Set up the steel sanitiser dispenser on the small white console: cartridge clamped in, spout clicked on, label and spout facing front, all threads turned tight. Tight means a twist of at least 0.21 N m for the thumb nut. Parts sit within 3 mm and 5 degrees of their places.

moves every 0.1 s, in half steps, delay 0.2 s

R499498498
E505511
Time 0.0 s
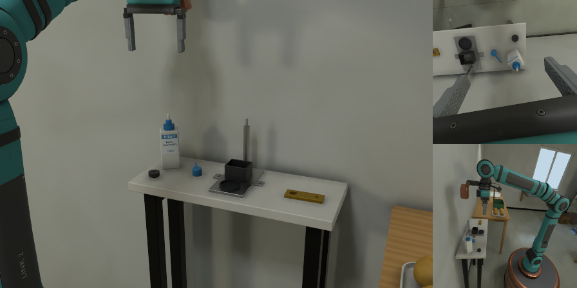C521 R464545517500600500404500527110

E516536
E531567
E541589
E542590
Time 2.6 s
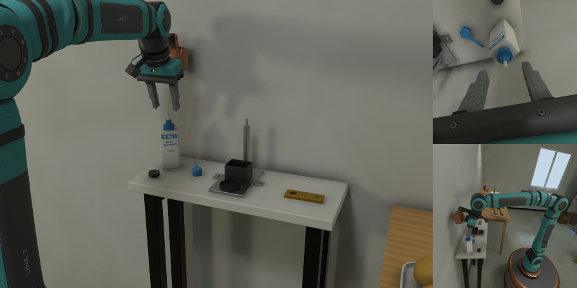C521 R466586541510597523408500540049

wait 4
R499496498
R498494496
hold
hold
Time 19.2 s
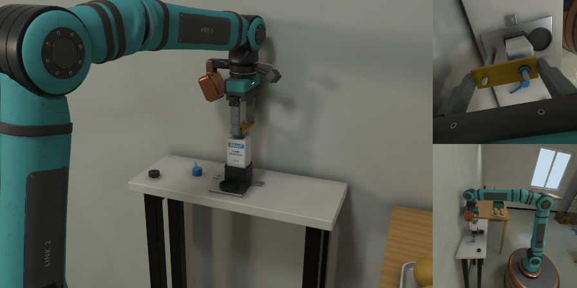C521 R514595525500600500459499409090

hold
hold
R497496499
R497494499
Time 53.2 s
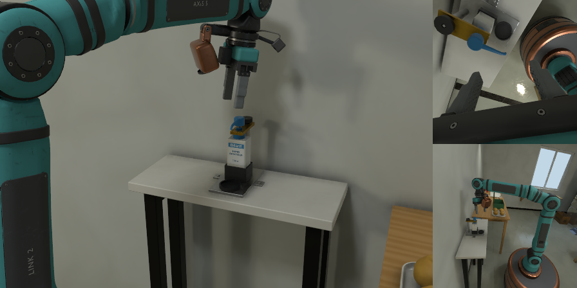C521 R507573507485599496528500404070

hold
hold
hold
hold
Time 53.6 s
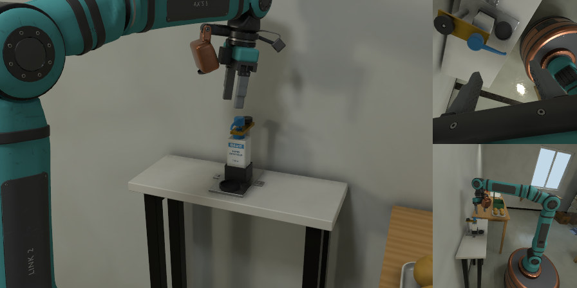C521 R507573507485599496528500404070

hold
hold
hold
hold
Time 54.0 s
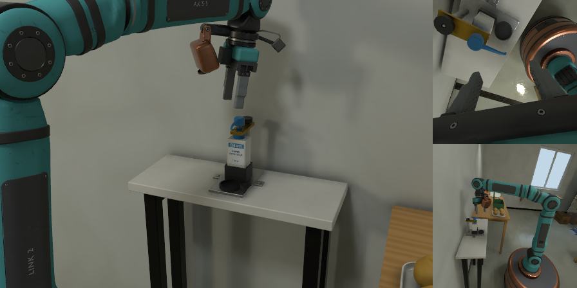C521 R507573507485599496528500404070

done
